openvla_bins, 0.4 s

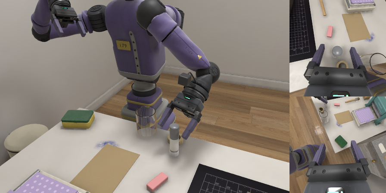R -234 -207 748, 44 86 -27, -71 15 -69, 68. L 75 81 600, -55 81 -20, -70 -32 64, 68. Camera 459, -6 -87 -49

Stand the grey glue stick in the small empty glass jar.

128 128 128 128 128 128 255 128 128 129 128 128 128 105
